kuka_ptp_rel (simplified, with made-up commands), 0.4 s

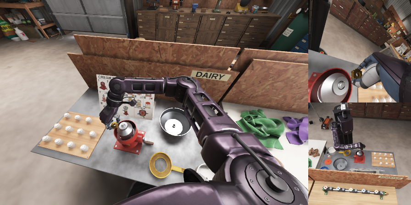R joints 76 19 -83 94 106 -70 -54, 402 84 238, 1 0 -100, -55 84 0, 15, tips 13 19 105, 13 56 105, 5 38 53, -9 36 47, -18 35 43. Torso joints 694. Base. Head -18 50. Camera 125 -25 680, 61 -20 -77, -31 -95 0

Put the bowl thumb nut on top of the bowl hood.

PTP_REL {A1 3.73, A2 1.64, A3 -5.18, A4 -3.60, A5 8.10, A6 -3.41, A7 -14.64}
GRIP(0.4)
SET_torso({t1 -2.5})
